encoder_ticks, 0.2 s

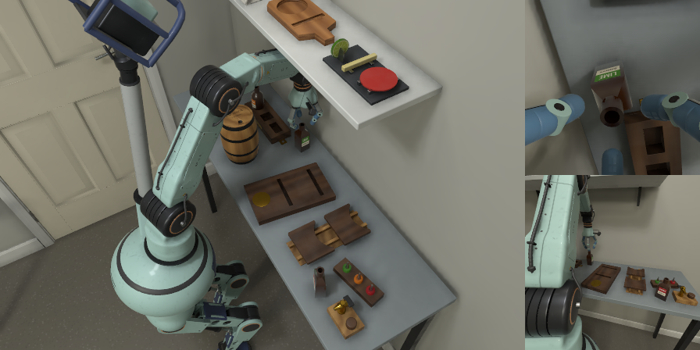R joints -29 21 82 -5 67 -119, 461 249 145, 0 1 -100, -86 51 0, 50, tips 0 -33 147, 28 17 146, -29 17 147. Torso joints 197. Base. Camera 83 -769 1176, 13 62 -77, 95 -29 -7
1722,2288,2983,1992,2813,695,50,0,-33,147,28,17,146,-29,17,147,197,0,0,2048

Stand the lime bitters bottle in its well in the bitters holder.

1720,2294,2988,1991,2803,699,41,0,-28,147,25,15,146,-25,15,147,197,0,0,2048
